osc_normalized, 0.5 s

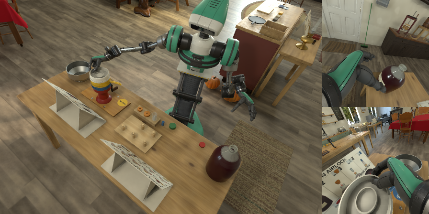R 419 -688 269, 76 -11 -64, -9 -99 6, 4, tips 15 36 124, 23 56 125, 7 55 126, -10 43 56, -22 42 51. L 498 353 341, 79 -14 -59, -17 -99 0, 96, tips 15 12 123, 21 -106 124, 4 -106 125, -13 -107 122, -28 -104 102. Base. Camera 1366 53 1182, -65 -14 -74, -31 95 9

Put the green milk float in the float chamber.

[0.000, 0.000, 0.000, 0.000, 0.000, 0.000, 0.64, 0.000, -0.016, 0.000, 0.000, 0.023, 0.000, -0.003, 0.033, 0.000, 0.002, -0.022, 0.061, 0.003, -0.014, 0.032, 0.000, 0.000, 0.000, 0.000, 0.000, 0.000, -1.00, 0.000, 0.000, 0.000, 0.000, 0.000, 0.000, 0.000, 0.000, 0.000, 0.000, 0.000, 0.000, 0.000, 0.000, 0.000, 0.000, 0.000, 0.000]
